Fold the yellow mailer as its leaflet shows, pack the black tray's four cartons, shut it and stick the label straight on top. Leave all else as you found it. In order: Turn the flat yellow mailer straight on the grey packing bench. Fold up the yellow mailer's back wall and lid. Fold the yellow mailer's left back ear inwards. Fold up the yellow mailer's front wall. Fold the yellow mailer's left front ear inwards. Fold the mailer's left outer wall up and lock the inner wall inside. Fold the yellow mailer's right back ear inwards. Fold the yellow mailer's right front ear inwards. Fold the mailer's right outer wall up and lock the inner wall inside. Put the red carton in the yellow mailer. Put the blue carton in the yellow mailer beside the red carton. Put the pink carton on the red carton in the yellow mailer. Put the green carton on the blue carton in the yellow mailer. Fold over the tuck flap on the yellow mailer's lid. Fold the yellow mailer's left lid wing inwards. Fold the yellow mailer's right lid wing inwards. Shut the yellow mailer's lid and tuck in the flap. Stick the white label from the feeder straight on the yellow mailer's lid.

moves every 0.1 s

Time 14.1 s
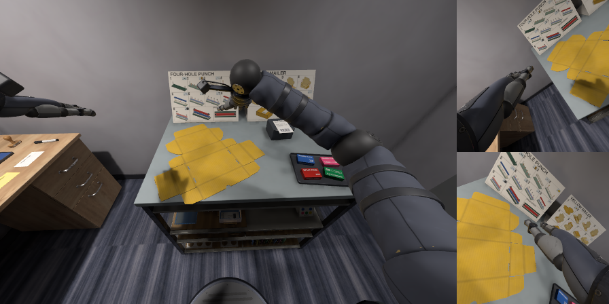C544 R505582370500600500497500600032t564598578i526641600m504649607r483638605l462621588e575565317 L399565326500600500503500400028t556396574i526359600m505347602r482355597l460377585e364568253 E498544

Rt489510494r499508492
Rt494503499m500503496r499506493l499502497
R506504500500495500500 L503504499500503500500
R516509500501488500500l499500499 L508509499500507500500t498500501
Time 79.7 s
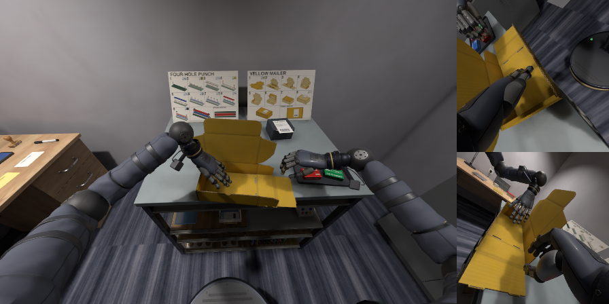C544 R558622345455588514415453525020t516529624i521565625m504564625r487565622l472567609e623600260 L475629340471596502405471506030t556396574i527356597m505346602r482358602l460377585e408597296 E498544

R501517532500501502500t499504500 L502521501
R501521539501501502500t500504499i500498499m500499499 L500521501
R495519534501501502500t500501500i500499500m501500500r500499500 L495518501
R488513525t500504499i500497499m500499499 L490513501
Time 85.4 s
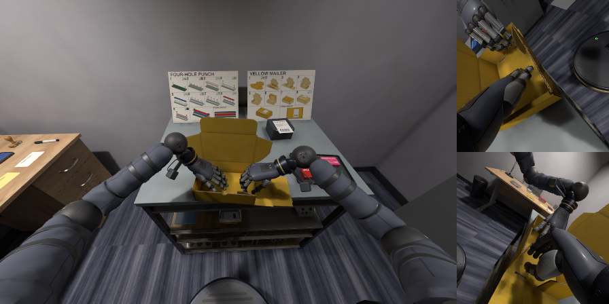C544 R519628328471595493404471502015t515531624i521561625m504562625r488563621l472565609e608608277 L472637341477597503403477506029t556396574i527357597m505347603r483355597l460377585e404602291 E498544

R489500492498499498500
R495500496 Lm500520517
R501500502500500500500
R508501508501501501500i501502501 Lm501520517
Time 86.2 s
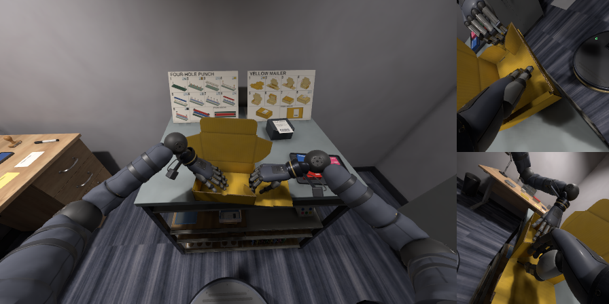C544 R530628328465594501407465508016t515531624i522563626m504562625r488563621l472565609e614606270 L471637341477597503403477506029t556396574i527357597m505347602r483355597l460377585e404602291 E498544

R541503482505513511500i499499500e539479441
R536503480505513511500e534474443
R530503481504512511500e524478447 Lm500519517
R526504481503511511500
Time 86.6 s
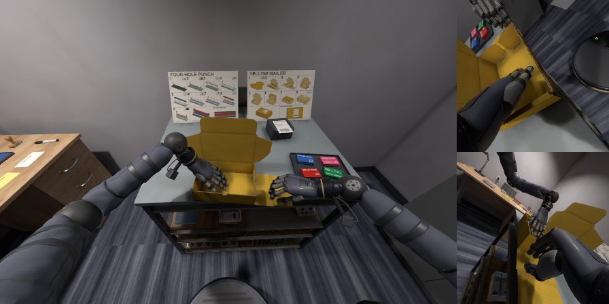C544 R544628320451586515417449522015t515531624i521562626m504562625r488563621l472565609e628597246 L471637341477597503403477506029t556396574i527357597m504347602r483355597l460377585e404602291 E498544

R523505480503511512500
R522505479503511512500e490511443
R522507477503511513500e478521439
R521511475505512514500e467525437
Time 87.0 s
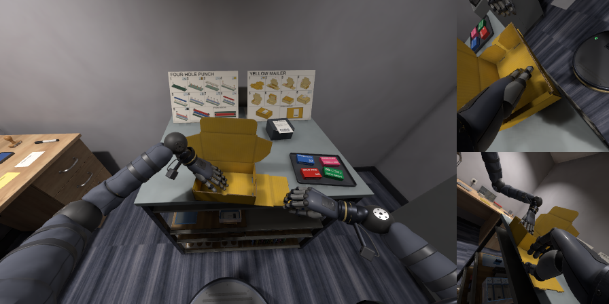C544 R554630311439574529433433531015t515531624i521562626m504562625r488563621l472565609e624600221 L471637341477597503403477506029t556396574i527357597m504347602r483355597l460377585e404602291 E498544

R518519474506513514500
R515532474506513513500
R510538478506511511500
R504532485505507508500
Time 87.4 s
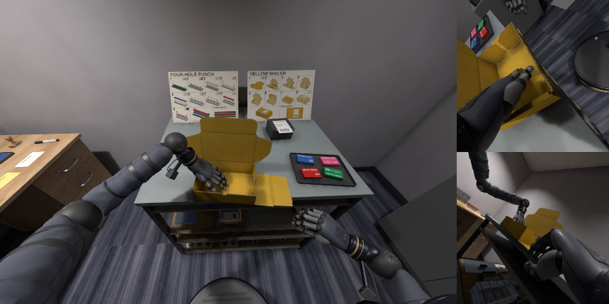C544 R560640302435560546450420534015t515531624i521562626m504562625r488563621l472565609e604612199 L471637341477597503403477506029t556396574i527357597m504347602r483355597l460377585e404602292 E498544

R501520492503504505500
R499510498
Re501499500
hold
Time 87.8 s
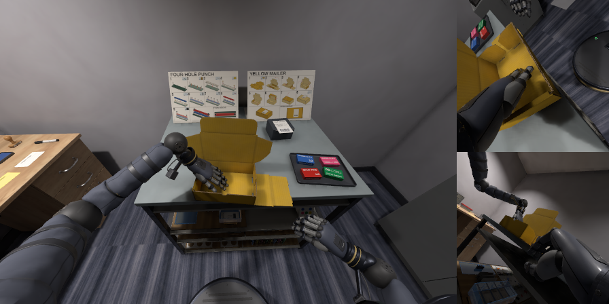C544 R560645300434556550455417533015t515531624i521562626m504562625r488563621l472565609e598615197 L471637341477597503403477506029t556396574i527357597m504347602r483355597l460377585e404602291 E498544

R500500501 Lm501519517
R500503501500500500500t500494500i500507499m500507500r500506500l500507500
R500511502501501499500t500485500i500515499m500515500r500512500l500513500
R500520504503502498500t500481500i500519500m500519500r500517500l500514500
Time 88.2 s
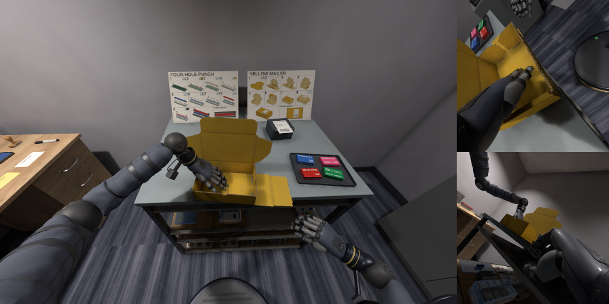C544 R561648300435556551455417533034t515522624i521572625m504572625r488571621l472574609e598615197 L471637341477597503403477506029t556396574i527357597m504347602r483355597l460377585e404602291 E498544

R500526508504502497500r500513500l501511500
R499524514505502496500r500508500l500507500
R496515522505502496500l500505500e496513517
R493506527505501496500r500502500
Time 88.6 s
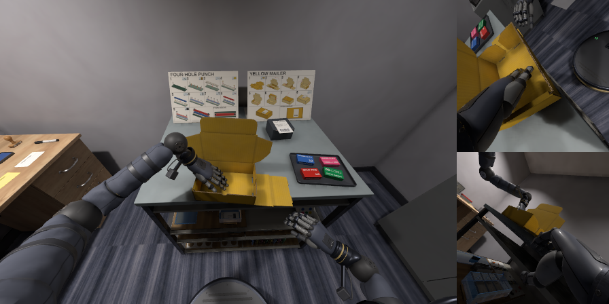C544 R560656307439555557452417528055t515512624i521582626m504582625r488582622l473584609e593622203 L471637341477597503403477506029t556396574i527357597m504347602r483355597l460377585e404602291 E498544

R492501526504500496500 Lm501519516
R493495520504500496500
R495482513505498496500
R497471509506496496500
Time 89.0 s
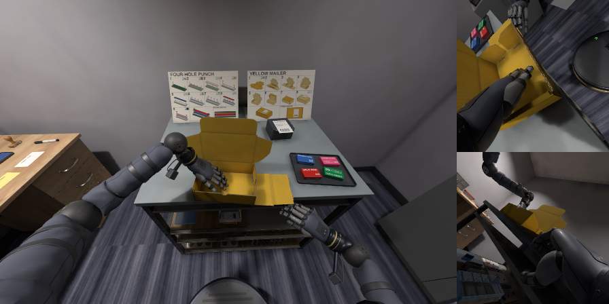C544 R557653314441554560447418522055t515511624i521582626m504582625r488582621l473584609e594624209 L471637341477597503403477506029t556396574i527357597m505347602r483355597l460377585e404602291 E498544

R495465508505495497500e516492506
R491463508501494500500e519491509
R485465509497491503500e520493515
R480469511495490505500e519496522
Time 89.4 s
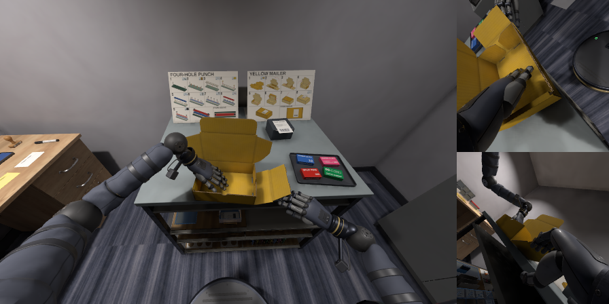C544 R552636317434553553445418514055t515511624i521582626m504581625r488582621l473584609e601621213 L471637341477597503403477506029t556396574i527357597m504347602r483355597l460377585e404602291 E498544

R479472517492492506500 Lm500519517
R480477521491494505500
R484484520493496504500
R490491515496497503500
